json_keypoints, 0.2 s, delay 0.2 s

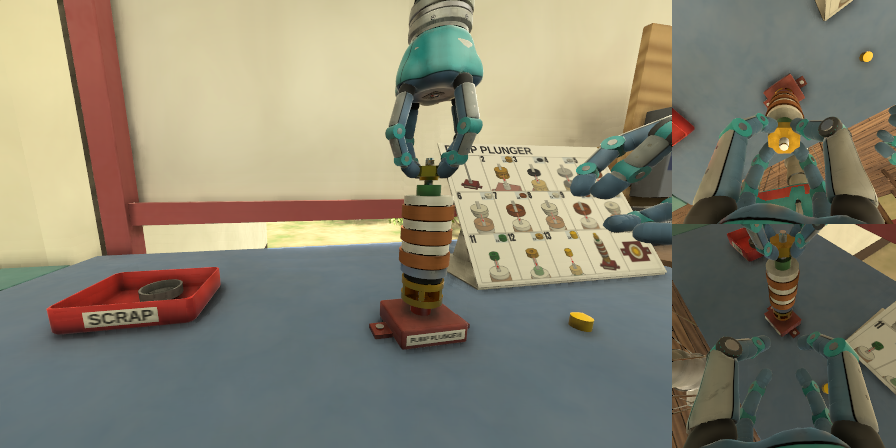R 398 -196 161, 27 71 -65, 50 -68 -53, 44, tips 0 -28 123, 28 0 123, 0 28 123, -29 0 123. L 452 -55 196, 2 0 -100, 48 -88 1, 27, tips 0 19 122, 18 0 122, 0 -22 122, -22 0 122. Base. Head 8 10. Camera 172 12 178, 98 14 -17, 14 -99 0
{"right": {"points": [365.4, -280.4, 239.8, 382.2, -174.0, 178.1, 414.3, -217.5, 144.5], "thumb": [0.0, -28.5, 123.4], "index": [28.3, 0.0, 123.3], "middle": [0.0, 28.5, 123.2], "ring": [-28.5, 0.0, 123.1]}, "left": {"points": [449.9, -54.6, 316.3, 463.1, -75.2, 196.5, 440.5, -34.0, 196.1], "thumb": [0.0, 18.5, 122.3], "index": [18.4, 0.0, 122.1], "middle": [0.0, -21.8, 121.6], "ring": [-21.9, 0.0, 122.0]}, "base": [0.0, 0.0, 0.000], "head": [0.140, 0.167]}

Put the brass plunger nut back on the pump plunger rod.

{"right": {"points": [364.2, -279.4, 240.5, 381.0, -172.9, 178.8, 413.3, -216.7, 145.1], "thumb": [0.0, -28.3, 123.6], "index": [28.7, 0.0, 123.4], "middle": [0.0, 29.2, 123.3], "ring": [-28.9, 0.0, 123.2]}, "left": {"points": [444.8, -52.7, 313.8, 438.9, -66.9, 193.7, 451.5, -37.4, 193.9], "thumb": [0.0, -1.5, 111.3], "index": [-10.4, 0.0, 104.3], "middle": [0.0, 6.2, 105.6], "ring": [7.3, 0.0, 104.9]}}
